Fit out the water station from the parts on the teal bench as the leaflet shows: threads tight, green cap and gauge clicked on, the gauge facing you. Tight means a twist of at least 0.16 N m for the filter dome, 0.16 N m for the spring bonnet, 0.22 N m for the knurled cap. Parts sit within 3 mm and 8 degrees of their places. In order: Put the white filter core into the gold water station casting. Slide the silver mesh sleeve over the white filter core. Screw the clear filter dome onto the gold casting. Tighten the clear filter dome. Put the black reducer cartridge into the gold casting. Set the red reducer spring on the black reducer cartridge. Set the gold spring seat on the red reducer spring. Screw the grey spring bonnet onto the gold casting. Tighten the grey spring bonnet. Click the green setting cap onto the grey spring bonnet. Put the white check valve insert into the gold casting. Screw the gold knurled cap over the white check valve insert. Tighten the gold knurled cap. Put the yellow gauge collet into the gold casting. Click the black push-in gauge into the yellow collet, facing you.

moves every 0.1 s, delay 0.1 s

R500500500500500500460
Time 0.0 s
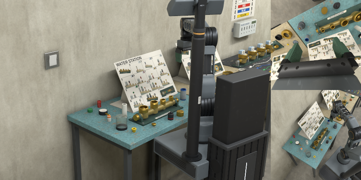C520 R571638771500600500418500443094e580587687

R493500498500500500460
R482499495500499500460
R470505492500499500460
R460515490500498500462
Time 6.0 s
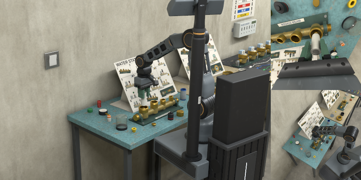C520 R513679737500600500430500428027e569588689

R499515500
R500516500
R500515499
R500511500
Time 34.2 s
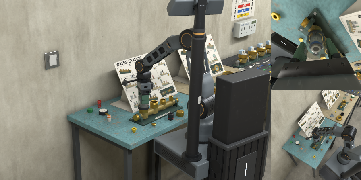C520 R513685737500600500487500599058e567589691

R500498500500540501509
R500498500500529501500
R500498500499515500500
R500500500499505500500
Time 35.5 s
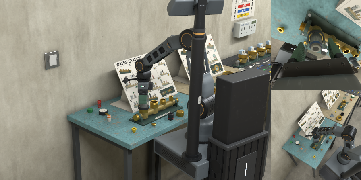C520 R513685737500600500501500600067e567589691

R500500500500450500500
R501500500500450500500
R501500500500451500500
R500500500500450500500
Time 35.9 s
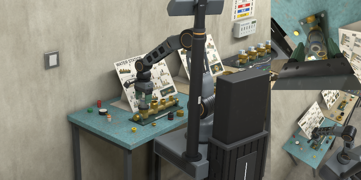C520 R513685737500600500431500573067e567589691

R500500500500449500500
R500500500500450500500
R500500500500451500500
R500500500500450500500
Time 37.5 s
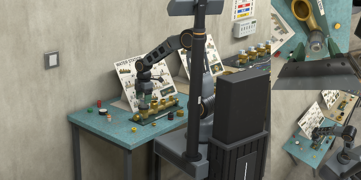C520 R513685737500600500563500422067e567589691

R500500500500471500500
R500500500500485500500
R500500500500495500500
hold
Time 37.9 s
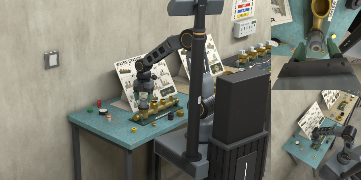C520 R513685737500600500591500458059e567589691

hold
R500500500500500500492
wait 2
R500500500500522500500
R500500500500543500500
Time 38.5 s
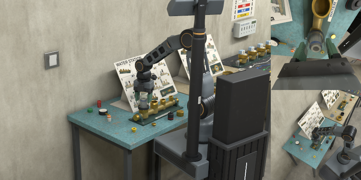C520 R513685737500600500589500454058e567589691

R500500500500549500500
R500500500500550500500
R500500500500550500500
R500500500500550500500
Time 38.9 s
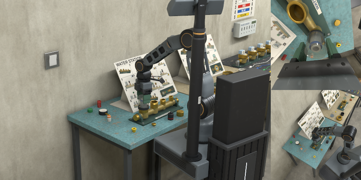C520 R513685737500600500534500406058e567589691

R500500500500550500500
R500500500500550500500
R500500501500550500500
R500500501500550500500
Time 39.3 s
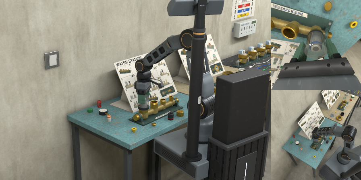C520 R513685737500600500459500409058e567589691

R500499501500550500500
R500499501500551500500
R500499501500550500500
R500499501500550500500
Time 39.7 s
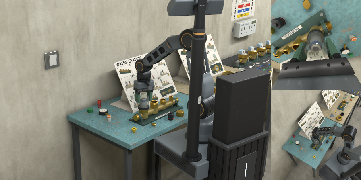C520 R513685737500600500407500463058e567589691

R500499501500550500500
R500499501500551500500
R500499501500550500500
R500499501500550500500
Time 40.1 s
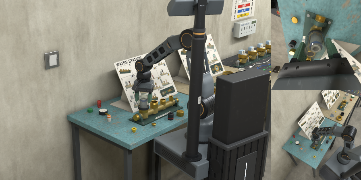C520 R513685737500600500407500537058e567589691

R500499501500550500500
R500499501500550500500
R500499501500550500500
R500499501500550500500
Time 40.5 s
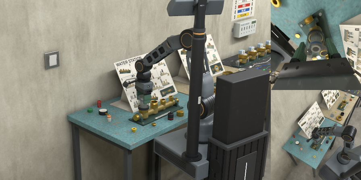C520 R513685737500600500459500591058e567589691

R500499500500550500500
R500499500500549500510
R500499500500540500509
R500499500500529500500
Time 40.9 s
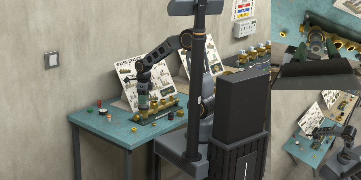C520 R513685737500600500531500595058e567589691

R500499500500515500500
R500499500500505500500
R500499500
hold
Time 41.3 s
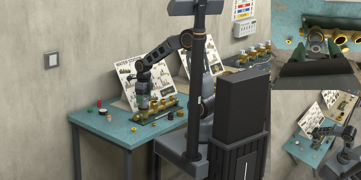C520 R513685737500600500550500587067e567589691

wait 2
R500500500500479500500
R500500500500458500500
R501500500500451500500
R501500500500450500500
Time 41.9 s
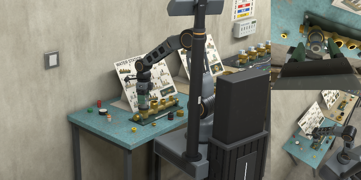C520 R513685737500600500520500598067e567589691

R500500500500450500500
R500500500500450500500
R500500500500450500500
R500500501500450500500
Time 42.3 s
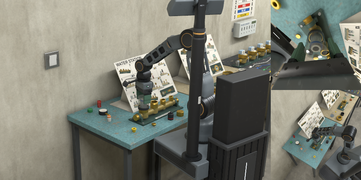C520 R513685737500600500447500585067e567589691

R500500501500450500500
R500500500500450500500
R500500500500451500500
R500500500500450500500
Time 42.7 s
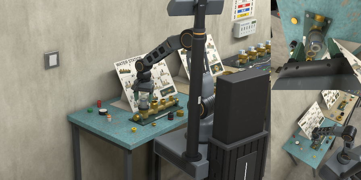C520 R513685737500600500403500524067e567589691

R500500500500449500500
R500500500500450500500
R500500500500450500500
R500500500500450500500
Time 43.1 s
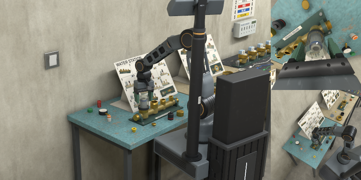C520 R513685737500600500413500450067e567589691

R500500500500451500500
R500500500500450500500
R500500500500449500500
R500500500500450500500
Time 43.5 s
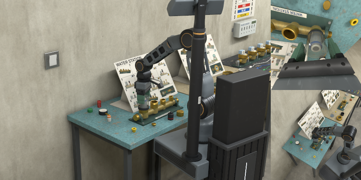C520 R513685737500600500473500404067e567589691

R500500500500450500500
R500500500501451500500
R500499500501450500500
R500499500500452500486
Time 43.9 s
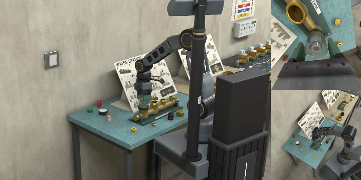C520 R513685737500600500547500412067e567589691

R500500500500460500500
R500501500500472500500
R500500500500484500500
hold
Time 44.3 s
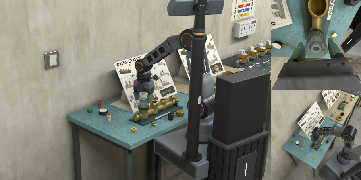C520 R513685737500600500589500454065e567589691

hold
hold
R500500501500500500492
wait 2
R500500501500522500500
R500500501500544500500
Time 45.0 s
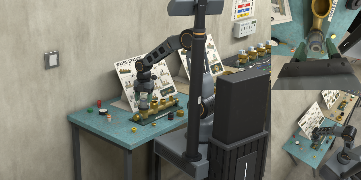C520 R513685737500600500591500458058e567589691

R500499501500551500500
R500499501500551500500
R500499500500552500500
R500499500500552500500
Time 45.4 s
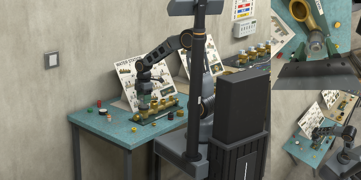C520 R513685737500600500542500409058e567589691

R500499500500550500500
R500499500500550500500
R500499500500551500500
R500499500500551500500
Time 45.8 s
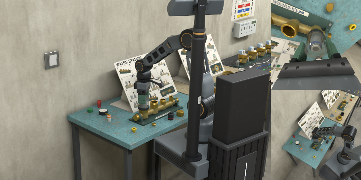C520 R513685737500600500466500406058e567589691

R500499500500551500500
R500499500500551500500
R500499500500550500500
R500499500500550500500
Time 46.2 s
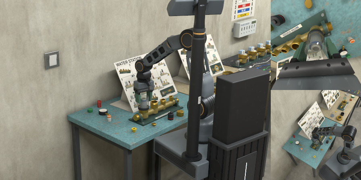C520 R513685737500600500410500457058e567589691

R500499500500551500500
R500499500500551500500
R500499500500550500500
R500499500500550500500
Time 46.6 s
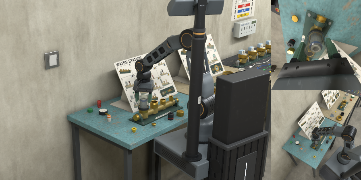C520 R513685737500600500406500533058e567589691

R500499500500550500500
R500498500500550500500
R500498500500543500500
R500498500500535500500
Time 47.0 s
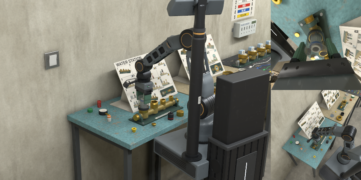C520 R513685737500600500455500589058e567589691

R500498500500526500500
R500498500500518500500
R500498500500510500500
hold
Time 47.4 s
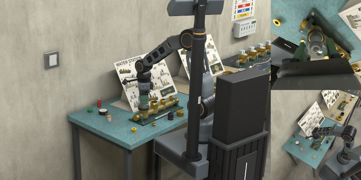C520 R513685737500600500494500600058e567589691

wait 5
R500497500
R500496501
hold
hold
R500496500500508500500
R500496500500514500500
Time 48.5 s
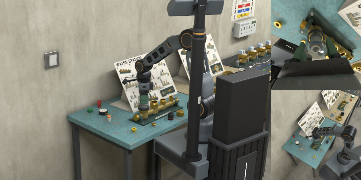C520 R513685737500600500496500600058e567589691

R500496500500511500500
hold
hold
hold
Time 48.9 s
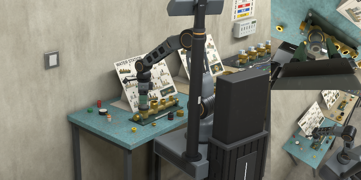C520 R513685737500600500507500600058e567589691

hold
R500500500500500500500
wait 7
R500500500500500500510
R500500500500500500509
hold
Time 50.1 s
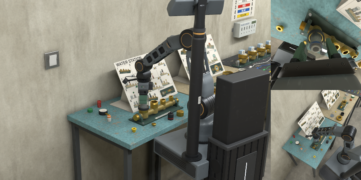C520 R513685737500600500507500600058e567589691

hold
R500496500500501500500
R500483500500503500500
R503472500500501500463
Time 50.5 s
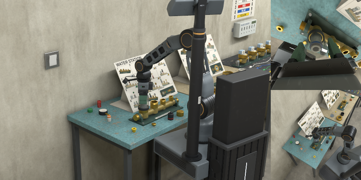C520 R513684737500600500507500600067e567589691

R515477500500493500500
R528488500500485500500
R540502499500477500500
R547513499500473500500
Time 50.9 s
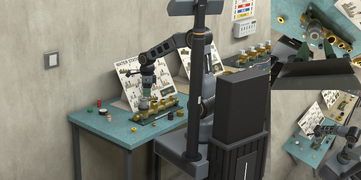C520 R521675737500600500493500600036e577587683

R548521499500472500500
R547525499500473500500
R541530499500476499500
R532533499500481499500
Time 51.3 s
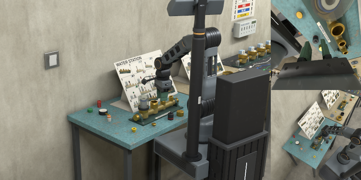C520 R542685736499600500454500589030e581587679

R519529500500488499500
R509522500
R504514500500498500500
R501508500
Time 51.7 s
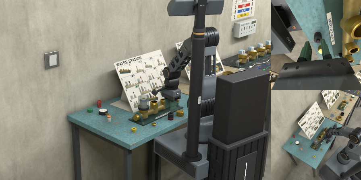C520 R549696736500600500441500581030e579587683

hold
hold
R500500500
hold
hold
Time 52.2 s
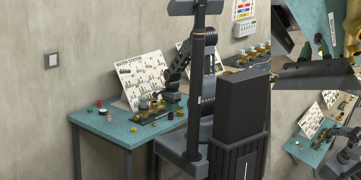C520 R550698736500600499440500580030e578587684

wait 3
R500501500
hold
R500501500
hold
hold
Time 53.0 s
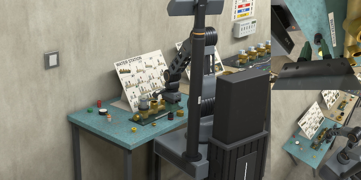C520 R550698736500600500440500580030e578587685

R500506505
R500512510500500500478
R500512508
R501509502
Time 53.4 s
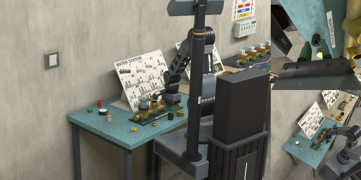C520 R549702739500600499440500580030e576588689

R501505499
hold
hold
hold
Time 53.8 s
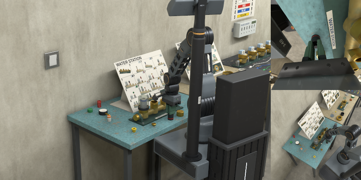C520 R550703739500600500440500580012e575588691

R500501500500500500496
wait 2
R499487500
R498472501500498500500
R493461504500491500500
R487458509500484500500
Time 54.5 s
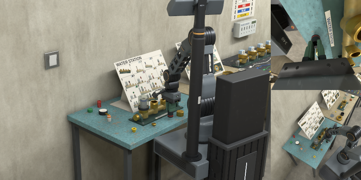C520 R549697739500600500439500579012e577587686

R480462513500476500500
R475469515500470500500
R472476517500467500500
R472483518500467500500
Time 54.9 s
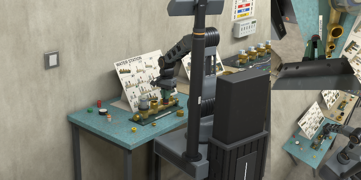C520 R541681744500600500416500554012e579587682

R474491516500469500500
R478498514500473500500
R485505510500481500500
R492509505500490501500
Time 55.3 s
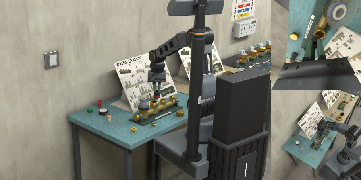C520 R530676751501600500400501510012e573588690

R497509502500496501500
R499506501
R500503500
hold
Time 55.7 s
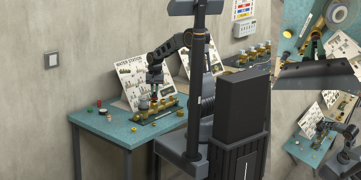C520 R528680753500600500400500500012e571589693

hold
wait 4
R500504500
R500508500
R500511500
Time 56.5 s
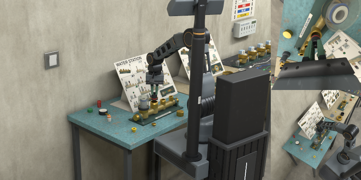C520 R528681753500600500400500501012e571589693

R500512500
R500514500
R500517500
R500515500
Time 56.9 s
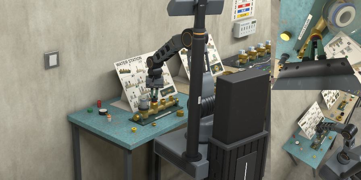C520 R528686753500600500400500501012e569590695

R500509500
R500504500
hold
hold
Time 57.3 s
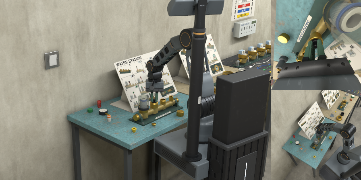C520 R528690753500600500400500501012e568590697

hold
hold
R500500500
hold
hold
hold
R500500500500500500512
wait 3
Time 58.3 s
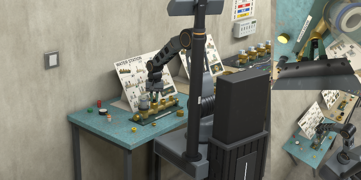C520 R528690752500600500400500501021e568590697

hold
hold
R500495500501500501500
R499483501505499503500
R495471499508498505516
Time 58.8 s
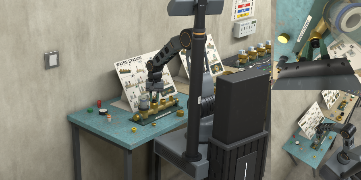C520 R527689753499600500400499501024e568590696

R487461495510495507500
R477460490510490507500
R467469484509485506500
R459480480507481504500
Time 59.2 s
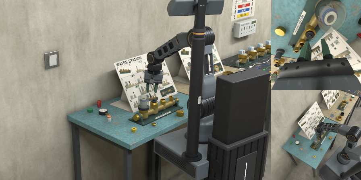C520 R522674750489598514401491491036e576587685

R455491477504480501500
R453499476503480499500
R452504479502480499500
R451506484502481499500
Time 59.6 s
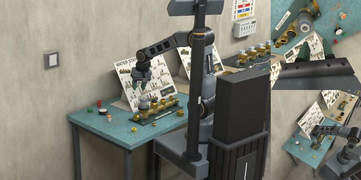C520 R503669741482597518408490462040e574587684

R451507494503484500500
R450508507504487500500
R454508521505491501500
R461508533505494502500
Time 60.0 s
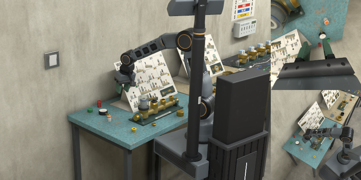C520 R481671738479596518420494440040e560591691

R469507541505497502500
R474509546505499502500
R476513548505500502500
R477518546504500502500
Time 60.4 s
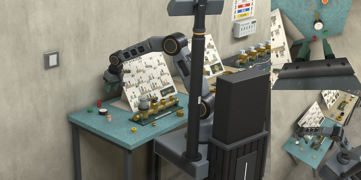C520 R466674754476594523424496435040e546599700

R478524543503500501500
R481530538503501500500
R483536532502501499500
R487535525
